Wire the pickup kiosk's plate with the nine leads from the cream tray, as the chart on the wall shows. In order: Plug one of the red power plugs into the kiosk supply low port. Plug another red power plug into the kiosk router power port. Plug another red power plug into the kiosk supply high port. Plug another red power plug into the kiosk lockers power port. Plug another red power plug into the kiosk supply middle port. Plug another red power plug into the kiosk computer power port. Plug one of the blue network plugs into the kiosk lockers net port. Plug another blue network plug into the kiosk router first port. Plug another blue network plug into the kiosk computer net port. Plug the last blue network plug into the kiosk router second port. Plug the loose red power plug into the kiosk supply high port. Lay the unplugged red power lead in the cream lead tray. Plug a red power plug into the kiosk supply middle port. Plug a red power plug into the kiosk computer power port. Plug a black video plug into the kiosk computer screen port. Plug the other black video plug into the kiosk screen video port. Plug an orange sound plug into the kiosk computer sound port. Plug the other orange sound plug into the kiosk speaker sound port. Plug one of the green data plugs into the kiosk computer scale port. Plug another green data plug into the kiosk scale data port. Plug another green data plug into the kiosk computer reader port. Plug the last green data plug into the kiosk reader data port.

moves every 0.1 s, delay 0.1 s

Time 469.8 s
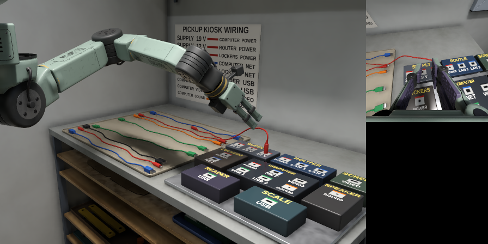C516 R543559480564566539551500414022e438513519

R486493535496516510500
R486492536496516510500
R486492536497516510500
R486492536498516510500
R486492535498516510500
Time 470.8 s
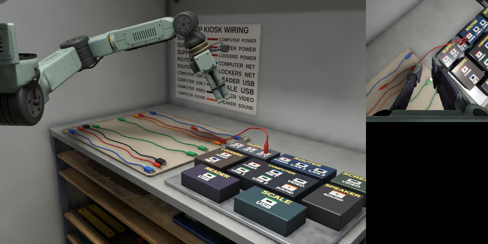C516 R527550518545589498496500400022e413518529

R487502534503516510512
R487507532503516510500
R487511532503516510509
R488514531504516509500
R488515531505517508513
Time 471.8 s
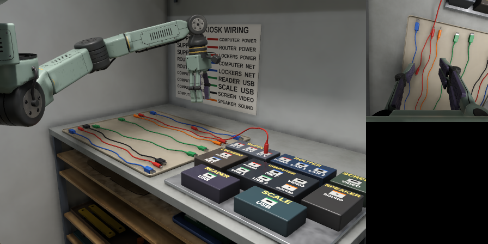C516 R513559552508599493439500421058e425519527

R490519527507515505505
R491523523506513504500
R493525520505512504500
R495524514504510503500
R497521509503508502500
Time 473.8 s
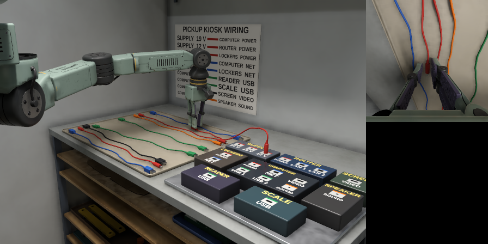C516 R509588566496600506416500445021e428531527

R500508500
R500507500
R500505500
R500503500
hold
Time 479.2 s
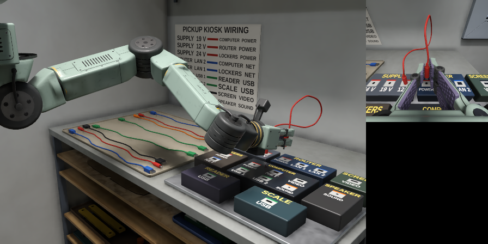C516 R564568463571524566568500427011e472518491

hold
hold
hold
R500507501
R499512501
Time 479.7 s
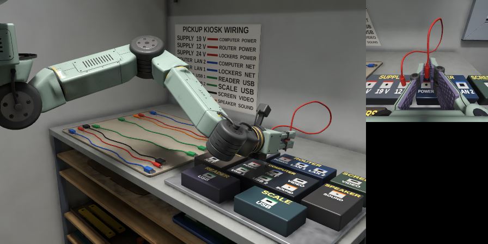C516 R565569464572522566568500427011e473518490

R500513501e503503497
R500509500e503497494
R500506500e502495494
R500504501e502495494
R501503501
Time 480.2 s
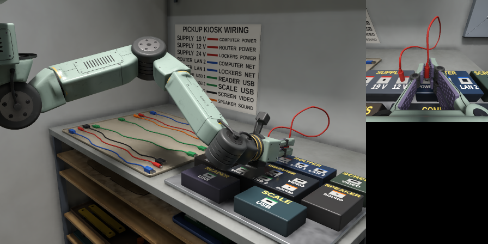C516 R565575464572521566568500427011e474519488

R501503501
R500505500500500501500
R499505499
R497506498
R496506497499500501500
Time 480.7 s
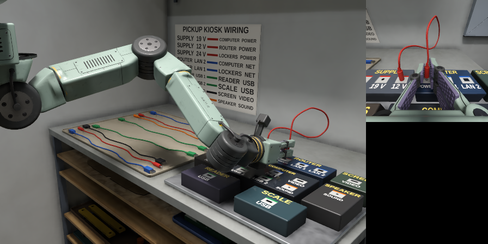C516 R565576465572521566568500427011e474519487

R495505496
hold
hold
hold
hold
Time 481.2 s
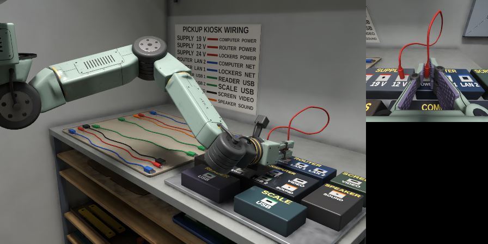C516 R564576464572521566568499427011e475519487

R498507499
R499510500498500503500
R499512500
R499512500
R499514500
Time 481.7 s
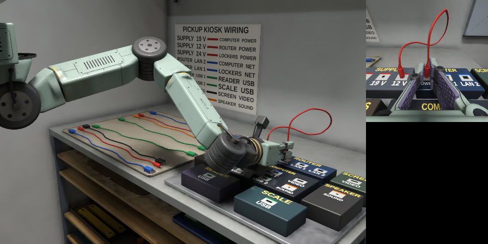C516 R564577464572521566568499427011e475520487

R500515501498500504500
R500514501
R500517501
hold
hold
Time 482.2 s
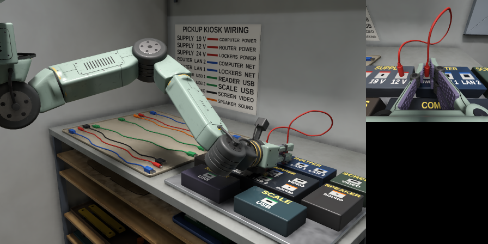C516 R564578464572522566568499427012e475521487

hold
R500509500499500503500
R499505500500500501500
R499501499
R499499499500500500500
hold
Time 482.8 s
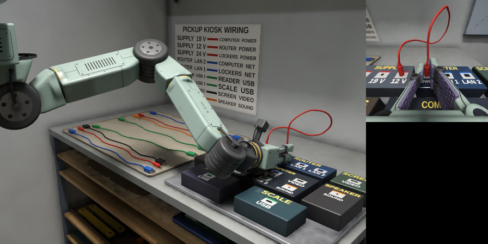C516 R564578464571521567568500427011e475521487

hold
R499500499
R500501500500500500511
hold
hold
hold
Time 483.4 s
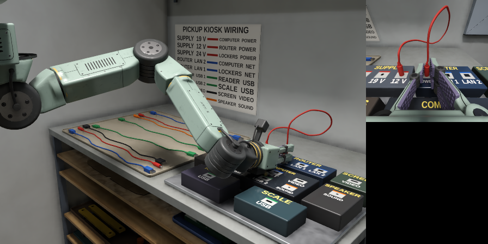C516 R564579464572521567568499427016e475521487

R500500499
R496498496498500502500
R492494492496500505500
R489487491494499507500e494484503
R488481492492498509500
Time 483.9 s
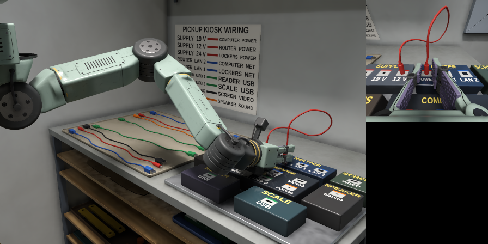C516 R563578462571525566568500427022e474520488

R488474493490497511500
R489469496489496512500
R490465497488495512500
R490463500487493512500
R488463502488491511500
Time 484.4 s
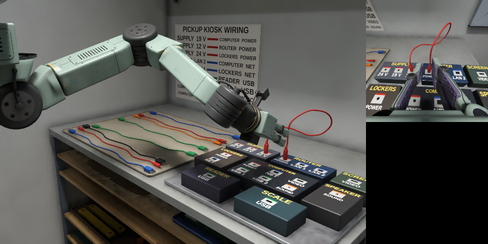C516 R557563459560550563572500431022e469509491

R485463503489490510500
R484463504489488508500
R483464506489486507500
R480467507489485507500
R476472507490485507500
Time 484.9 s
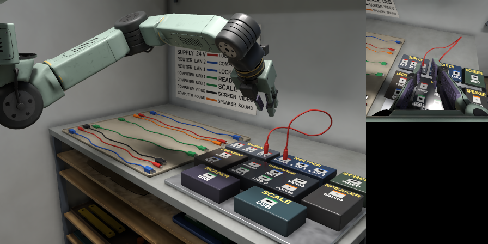C516 R549543460538572558584499446022e465501491

R471479509490485506500
R465486511490484504500
R460495514491483503500
R456500515491483503500
R455502515490483503500e475498524
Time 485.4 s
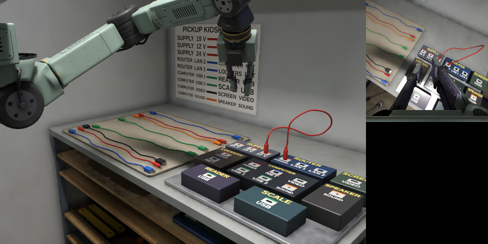C516 R532534465516585550596499472022e458498496

R455503514490483503500e471496524
R453503515490483502500e468498525
R454503514490483501500e466502526
R454503515489483501500
R455504515489483500505e459502524
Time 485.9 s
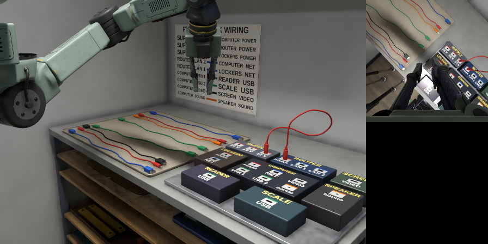C516 R508534472501593536600499501022e442497510

R461510513490483500500e459504522
R466516510490483499516e462508520
R473525508490483498500e461505516
R479532507490483498518e463506514
R484538505490483497500
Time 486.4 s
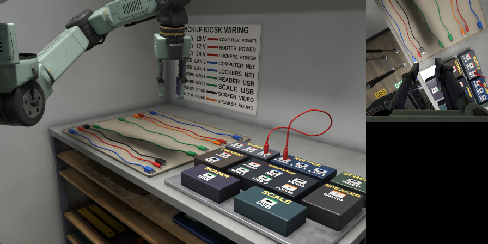C516 R488541478496598517595499531038e421500521

R487541504490483496520
R489541503492484496500
R489540503493485496509
R490539503494486496500e475527511
R490536503494488496500
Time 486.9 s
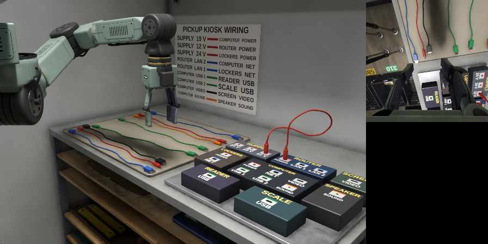C516 R481562480500600501582500557065e405510528

R492531502496490497500
R494523502498493498500
R496512501
hold
R500500500500500500500
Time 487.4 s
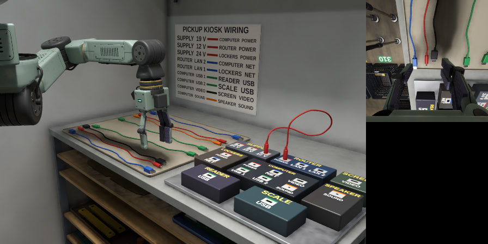C516 R477576481505600495572500569066e397519530

hold
R500501500500500500493
R499502503500499500500
R498504507500499501484
R497505510501498501500
R497506511501498501475
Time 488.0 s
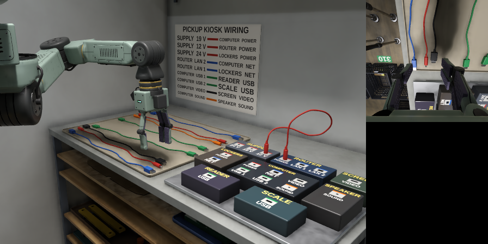C516 R477577482505600495571500570066e396520530

R496506512502498501500
R496506512502498501468
R497506512
R497506512501499502473
R497506512501498502500
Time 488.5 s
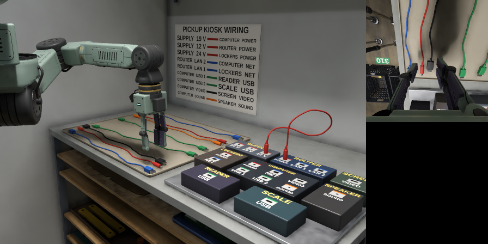C516 R475580488503600498569500573040e392520530

R497506511501498501484
R497507510501498501500
R497508509
R498511506501499501500e500507501
R499513503
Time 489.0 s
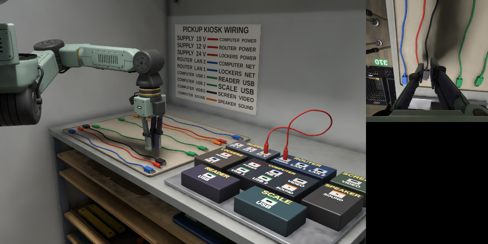C516 R473584494500600499567500575015e390521530

R500513501
R500512500
R500510499
R500507500
R500506500
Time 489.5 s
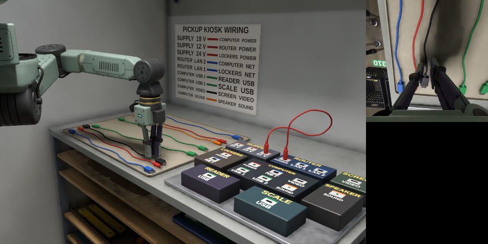C516 R473590495500600500566500575015e390525531

R500505500
hold
R500501500500500500497
R500501500500500500493
R500501500500500500493
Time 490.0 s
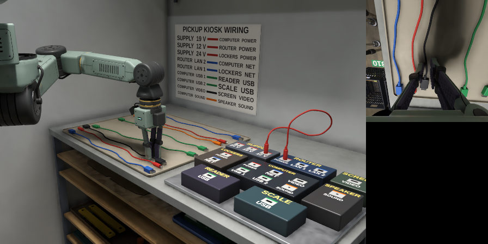C516 R473592495500600500566500575014e390525531

R500501500500500500491
hold
hold
hold
hold
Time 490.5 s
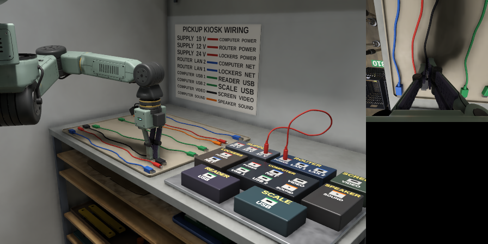C516 R473592495500600500566500575003e390525531

hold
hold
hold
R502496502
R504493503
R508495506
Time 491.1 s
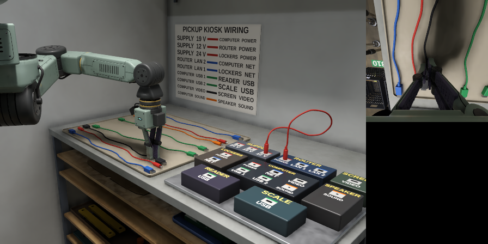C516 R473592495500600500566500575003e390525531

R510500509
R509504508
R505505504
R502504501
R500502500500500500511
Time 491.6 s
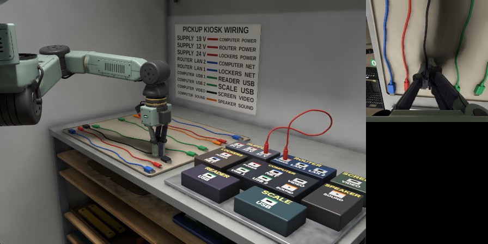C516 R477592498500600500566500575003e393525531

hold
hold
hold
R500499501
R500494500
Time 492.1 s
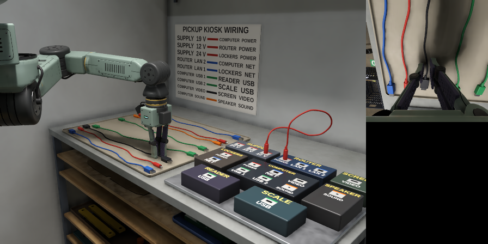C516 R477592498500600500566500575014e393525531

R500487499500500500508
R500482494500501499500
R500481489499502499524
R501482482498503499500
R501484476498504498529
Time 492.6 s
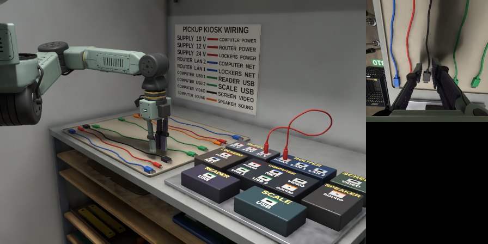C516 R477585496501600499567500574026e393522531

R501486473498504498500e508498500
R500486472498504498522e509499500
R500488476498504498500
R500491481498503499500
R501495489
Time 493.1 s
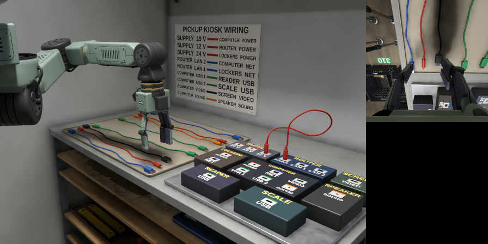C516 R477577483504600496572499569066e397520531

hold
hold
hold
R499505501500500500491
R498509502500500500477
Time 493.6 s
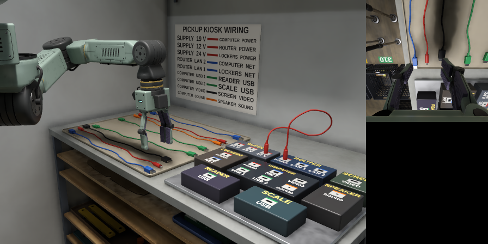C516 R478576480505600495573500568066e398519531

R498513502
R499514502500500499470
R498515502
R498514502500500500479
R498513502
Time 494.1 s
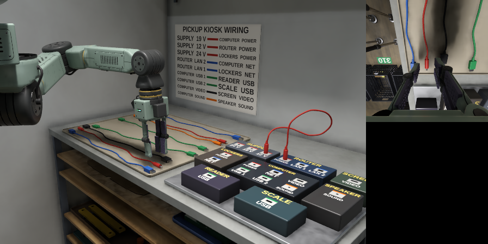C516 R477583481505600495573500568029e396523531

R499512501
R499510501
R500508500
R500508500
R500508500
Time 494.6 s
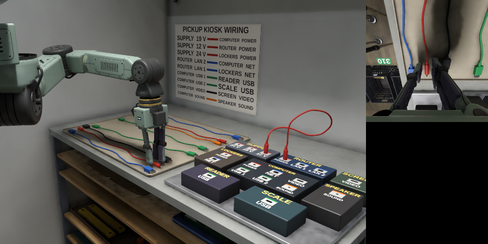C516 R476589481505600495573500568022e396525532

R500506500
R500505500
hold
hold
R500501500500500500486
hold
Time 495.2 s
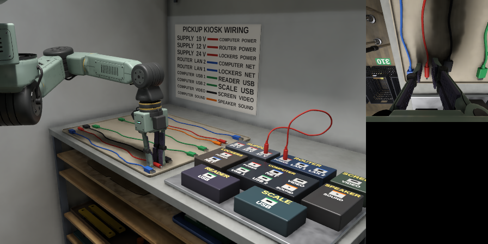C516 R476591481505600495573500568022e396526532

hold
hold
hold
hold
hold
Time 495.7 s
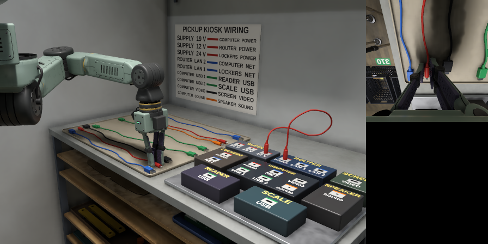C516 R476592481505600495573500568011e396526532

R500501500499500500490
hold
hold
hold
hold
